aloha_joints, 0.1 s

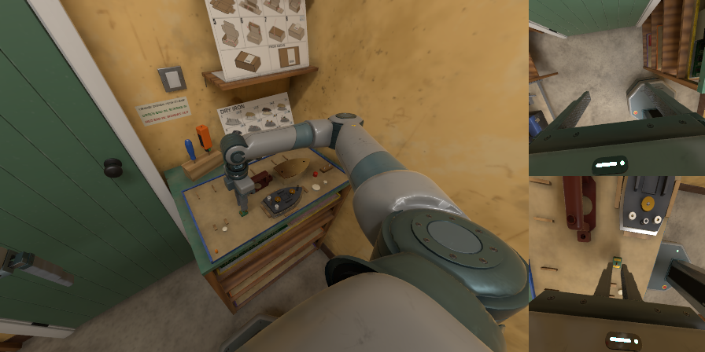R joints 77 46 -86 122 79 -90 -13, 501 -203 73, 0 0 -100, -100 1 0, 20. L joints 74 63 -71 122 87 -98 57, 496 345 142, 0 0 -100, 0 -100 0, 128. Torso joints 733. Base. Head -34 44. Camera 123 -46 622, 59 -40 -70, -56 -83 0
[1.297, 1.105, -1.239, 2.131, 1.511, -1.706, 1.002, 1.00, 1.340, 0.796, -1.497, 2.133, 1.383, -1.577, -0.230, 0.15, 0.733, 0.000, 0.000, 0.000, -0.597, 0.774]

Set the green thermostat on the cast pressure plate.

[1.297, 1.104, -1.240, 2.130, 1.511, -1.706, 1.002, 1.00, 1.333, 0.797, -1.500, 2.131, 1.374, -1.570, -0.230, 0.15, 0.733, 0.000, 0.000, 0.000, -0.596, 0.774]
